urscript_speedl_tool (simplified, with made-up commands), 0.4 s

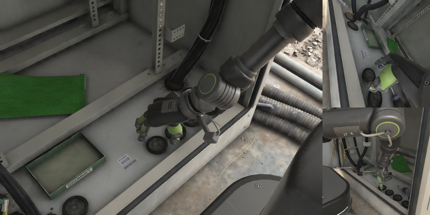R 16 666 501, -5 100 6, -99 -6 16, 60, tips 16 12 113, 26 87 113, 7 88 114, -12 46 63, -25 44 58. Camera 807, 3 74 67, 100 -4 0

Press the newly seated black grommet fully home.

speedl(in_tool([-0.007, -0.005, -0.022, -0.48, 0.07, 0.20]), a=5)
rq_move(71)
set_thumb([0.000, 0.000, 0.000])
set_index([0.000, 0.000, 0.000])
set_middle([0.000, 0.000, 0.000])
set_ring([0.000, 0.000, 0.000])
set_little([0.000, 0.000, 0.000])
